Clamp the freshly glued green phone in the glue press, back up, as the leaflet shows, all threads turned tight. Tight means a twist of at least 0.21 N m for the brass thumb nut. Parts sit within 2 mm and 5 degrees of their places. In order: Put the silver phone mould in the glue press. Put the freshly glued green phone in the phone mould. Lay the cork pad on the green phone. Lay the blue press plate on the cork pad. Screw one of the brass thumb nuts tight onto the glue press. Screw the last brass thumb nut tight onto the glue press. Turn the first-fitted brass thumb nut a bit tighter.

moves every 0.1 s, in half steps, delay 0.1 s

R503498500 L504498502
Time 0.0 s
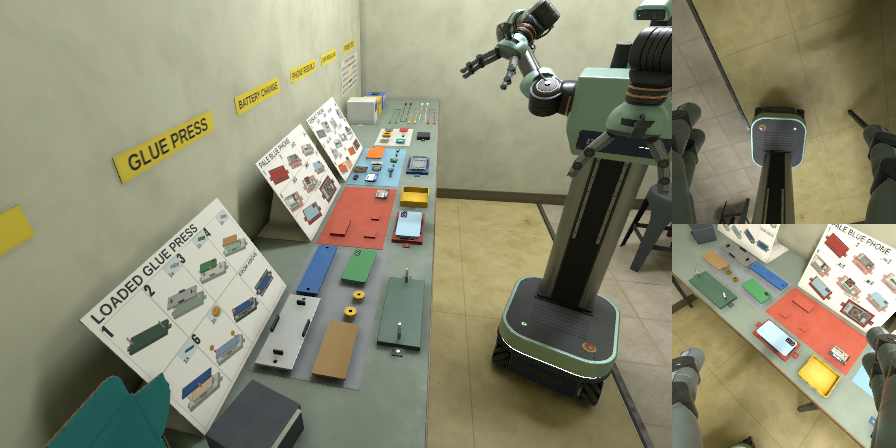C530 R607552542429563470452487587126t500425646i512574647m488574647e662532636 L636581424500600500418500558126t500575645i512426647m488426647e701550462

B502500500
B508500499
B515499499
B523499498
B531498498
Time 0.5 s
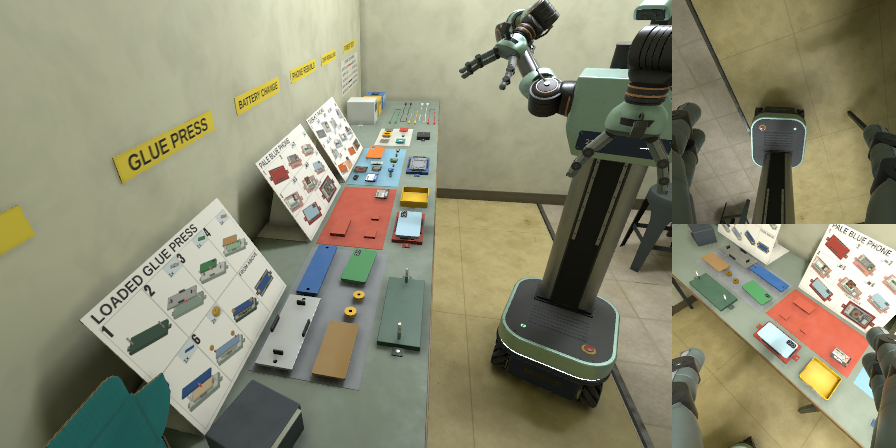C530 R602552538429563470452487587126t500425646i512574647m488574647e658532632 L631581420500600499419500558126t500575645i512426647m488426647e697550458

B539498497
B545497497
B551497496
B557497496
B562497496
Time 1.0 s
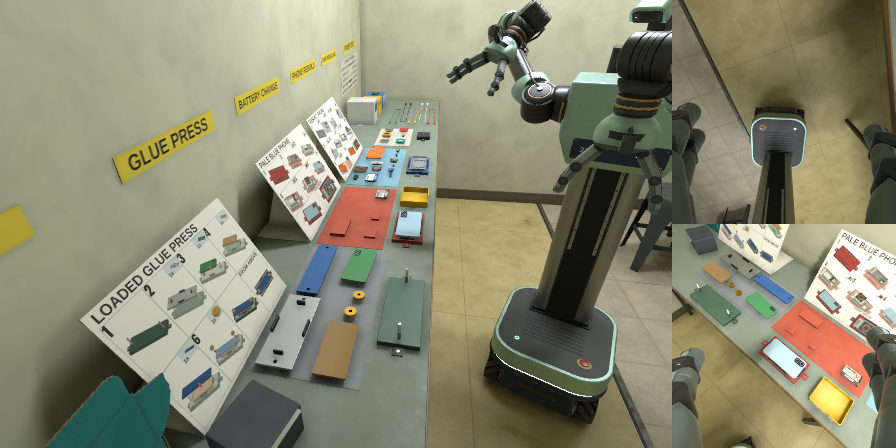C530 R586552519428563471453487587126t500425646i512574647m488574647e644532614 L613581400500600500419500559126t500575645i512426647m488426647e681550439

R503498498 B566497496
B567497495
B569496495
B570496495
L505496504 B573496495
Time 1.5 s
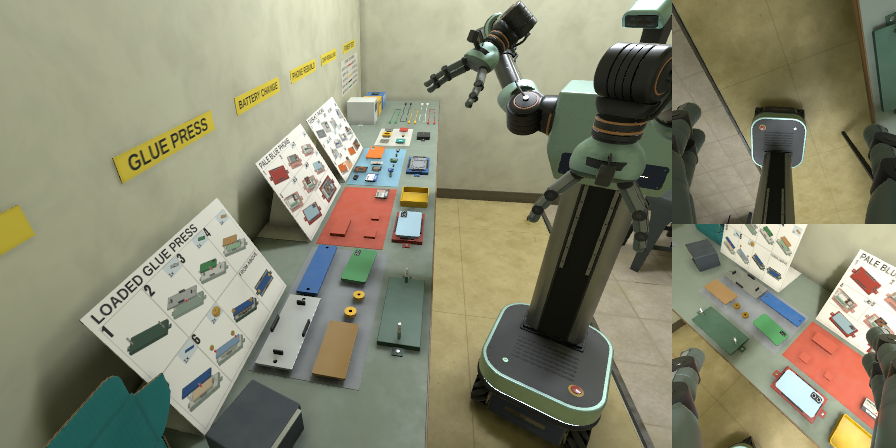C530 R565552495428563472455487588126t500425646i512574647m488574647e623532587 L591581376500600500420500560126t500575645i512426647m488426647e656549411

B571496495
B570496495
B569496495
B566497495
B562497495
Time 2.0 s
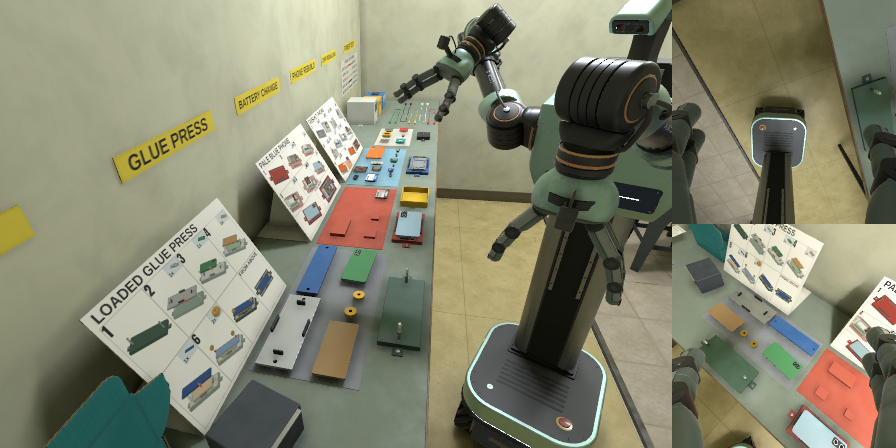C530 R539552467427563474456487589126t500425646i512574647m488574647e601532560 L562582347500600500421500562126t500575645i512426647m488426647e631549384

B556497496
B550497496
B545497497
B540498497
B532498498
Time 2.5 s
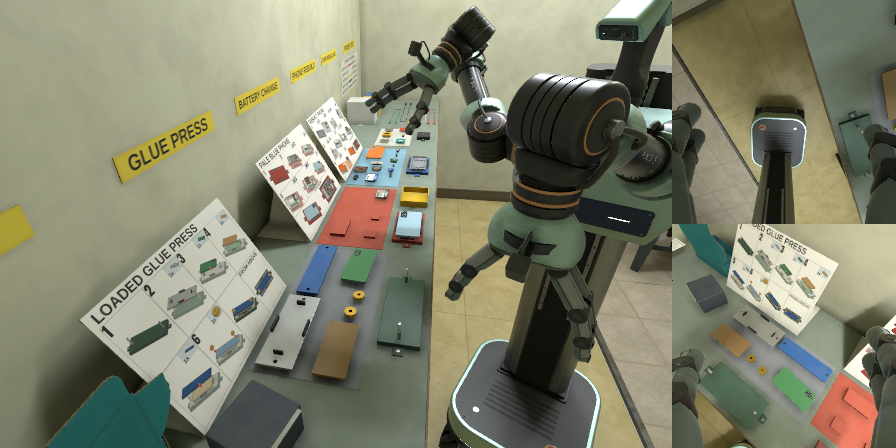C530 R522553450427563475457487590126t500425646i512574647m488574647e585532542 L543581330500600500422500563126t500575645i512426647m488426647e612549365

B524499498
B517499499
B509500499
hold
hold
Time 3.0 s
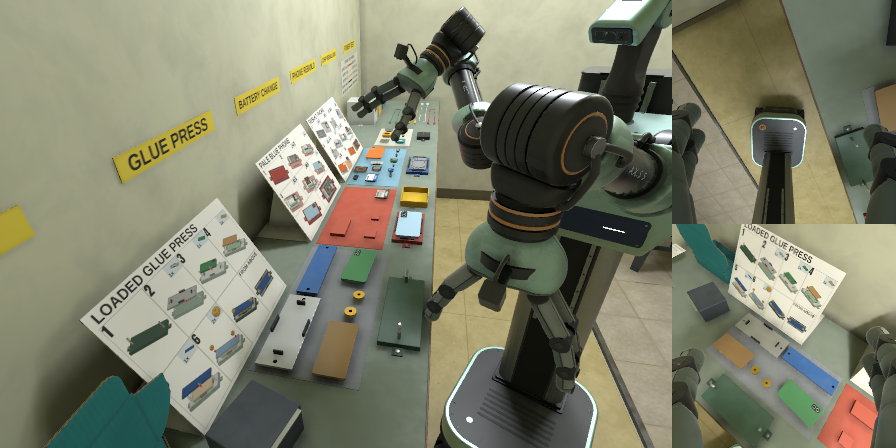C530 R518552445427563475458487590126t500425646i512574647m488574647e580532536 L539581325500600500422500563126t500575645i512426647m488426647e607549359

hold
hold
hold
hold
hold
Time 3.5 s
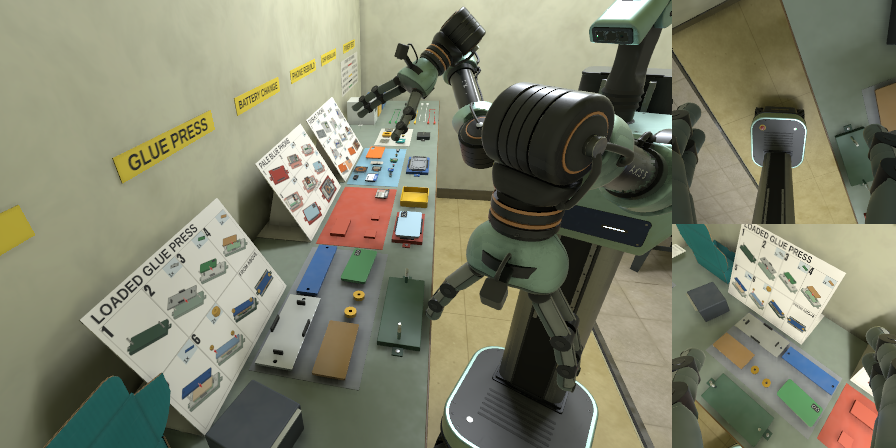C530 R518552445427563475458487590126t500425646i512574647m488574647e580532536 L539582326500600500423500563126t500575645i512426647m488426647e607549359

hold
hold
R503494500 L506494501
R502486499e499486498 L504486499e500488500
R504474499e497474500 L503476500e500478500
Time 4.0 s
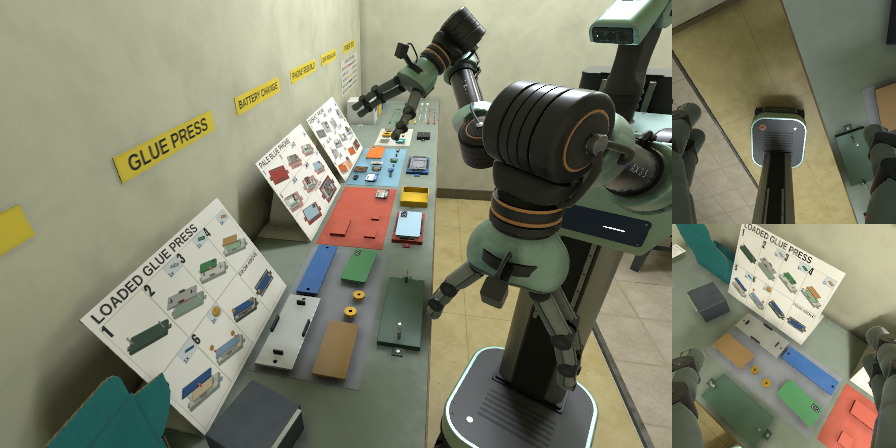C530 R518551446427563475458487590126t500425646i512574647m488574647e581531536 L540580326500600500423500563126t500575645i512426647m488426647e607548359

R506466501e496466501 L503468500e499468498
R506458501e497460500 L504460502e500460500
R503450500e503452498 L506450501e501452502
R503442500e512446493 L506442501e503446500
R504444499e512448493 L506444501e501450502
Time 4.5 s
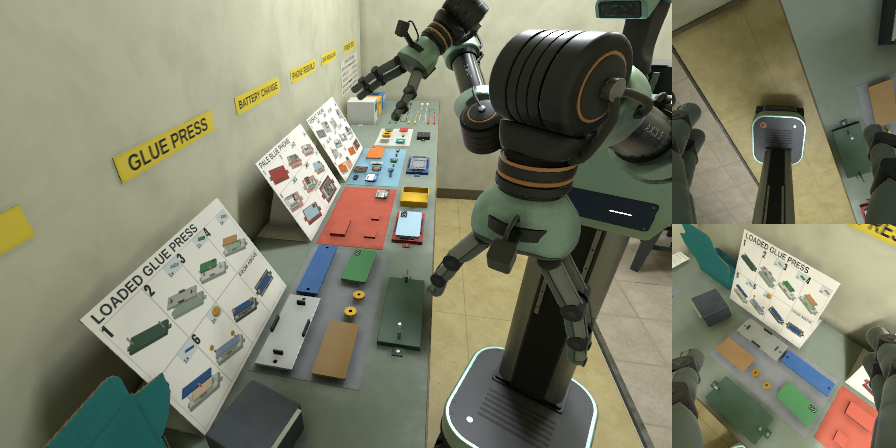C530 R518540446427563475458487590126t500425646i512574647m488574647e582520535 L540569326500600500423500563126t500575645i512426647m488426647e607537359

R504444499e508448497 L503444500e501450502
R504452499e497454500 L503450500e500454500
R503456500e493456500 L503456500e500456500
R503452500e499454498 L503452500e500454500
R503448500e502452499 L503450500e500452500
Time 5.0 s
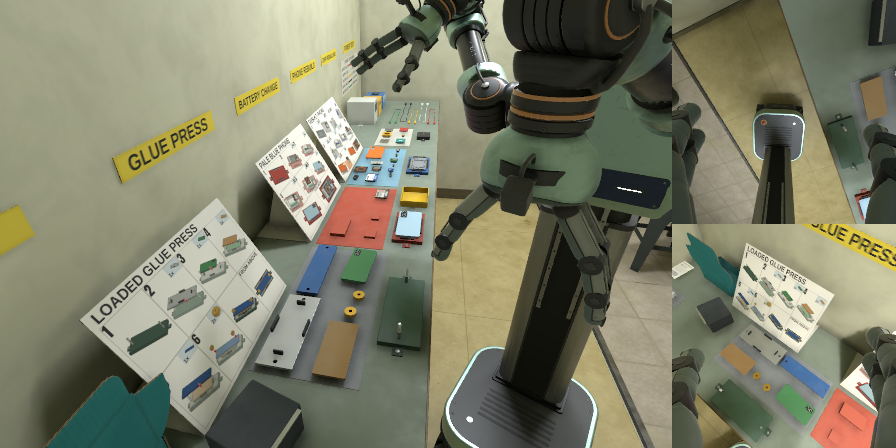C530 R518527446427563475458487590126t500425646i512574647m488574647e583507535 L539556326500600499422500563126t500575645i512426647m488426647e607524359

R506452501e499454498 L504452499e500454500
R506450501e497454500 L504452499e500454500
R503452500e497454500 L503452500e500454500
R503450500e497452500 L504450502e500454500
R503452500e497452500 L504452502e500454500
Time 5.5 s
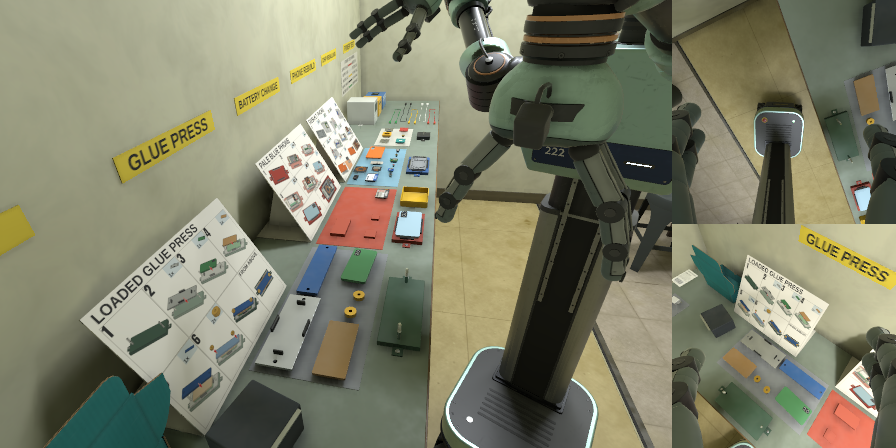C530 R518513446427563475458487590126t500425646i512574647m488574647e582494535 L540542326500600500422500563126t500575645i512426647m488426647e607512359

R504450499e502452499 L503450500e500454500
R504452499e499452498 L503452500e500454500
R506452501e499454498 L504452499e500454500
R504452502e497454500 L506452501e500454500
R503450500e499452498 L504450502e500452500
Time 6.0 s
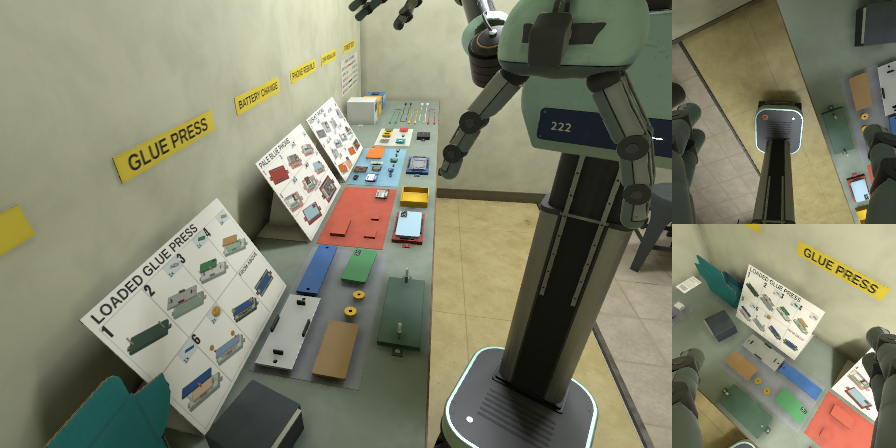C530 R518502446427563475458487590126t500425646i512574647m488574647e582482535 L540531326500600500423500563126t500575645i512426647m488426647e607499359

R503452500e499454498 L503452500e500454500
R504450499e500452497 L503450500e500454500
R506452501e497454500 L504452499e500456500
R506460501e487460502 L506460501e499460498
R503470500e481468504 L506470501e499468498
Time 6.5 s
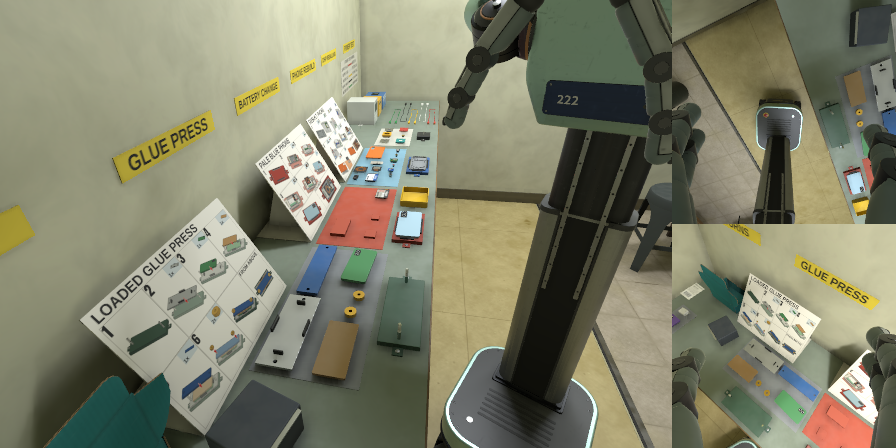C530 R518489446427563475458487590126t500425646i512574647m488574647e581470535 L540518326500600500422500563126t500575645i512426647m488426647e607487359

R503478500e488478501 L504480502e499480498
R503488500e497488500 L504488502
hold
hold
hold
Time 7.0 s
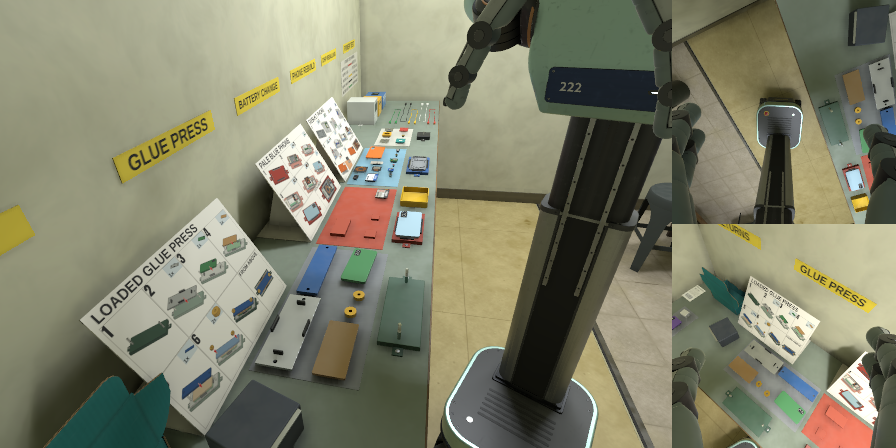C530 R518488446427563475458487590126t500425646i512574647m488574647e580467536 L539517326500600500423500563126t500575645i512426647m488426647e607484359

hold
L506498501
hold
R504498495499498498500
R504502485496496495500
R502508476494496492500
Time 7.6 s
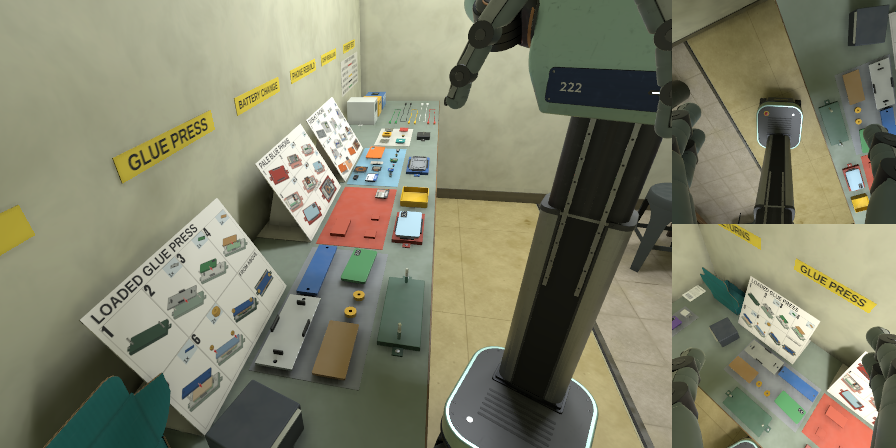C530 R518488445428564474457488589126t500425646i512574647m488574647e579467535 L539517326500600500423500563126t500575645i512426647m488426647e607484359

R502512466491494492500
R504518458488492487500
R506522451487490482500
R506526444485488479500
R508530437481488474500
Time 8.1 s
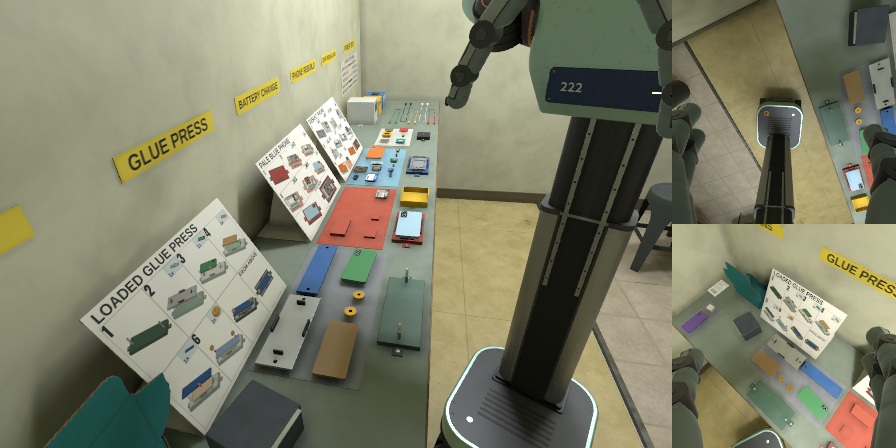C530 R518493434438569463450502587126t500425646i512574647m488574647e569464532 L539517326500600500422500563126t500575645i512426647m488426647e607484359

R512536429479490468500
R516540427478492464500
R520542423476492461500
R523544423475494456500
R524546425473496450500
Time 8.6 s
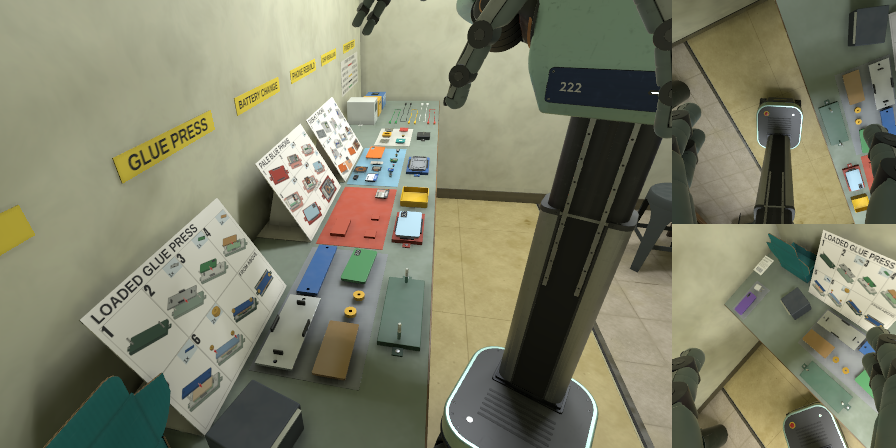C530 R522504414465575444449535579126t500425646i512574647m488574647e550463524 L539517326500600500423500563126t500575645i512426647m488426647e607484359

R526546427473500446500
R527546428473504440500
R526546431474508437500
R524546438475512436500
R519546444476518433500
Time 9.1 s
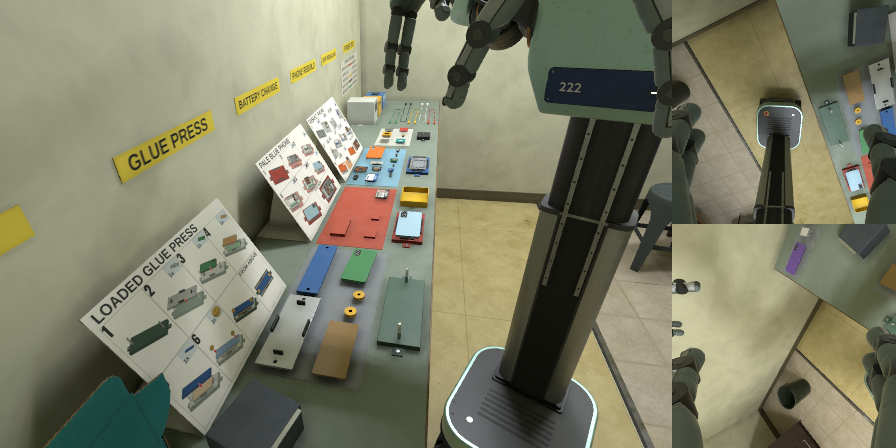C530 R528517394502568427481572567126t500425646i512574647m488574647e529474516 L539517326500600500423500563126t500575645i512426647m488426647e607484359

R512546449478522429500
R502546456481524430500
R494552462482528429500
R487554472485532429500
R481558481488534429500
